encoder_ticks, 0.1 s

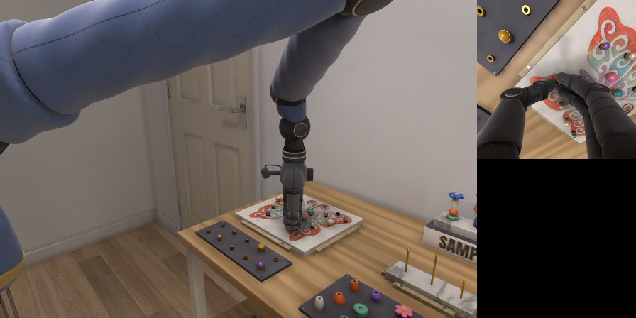R joints -49 120 28 110 -61 10 114, 652 -538 45, 0 0 -100, 95 30 0, 2, tips 0 -13 176, 15 9 177, -15 14 179. Torso joints 630. Camera -161 -796 512, 84 43 -32, 44 -89 -4
1494,3409,2369,3300,1356,2159,3345,2,0,-13,176,15,9,177,-15,14,179,630

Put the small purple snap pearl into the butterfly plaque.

1491,3410,2369,3300,1359,2157,3345,0,0,-10,175,15,9,177,-15,9,177,630
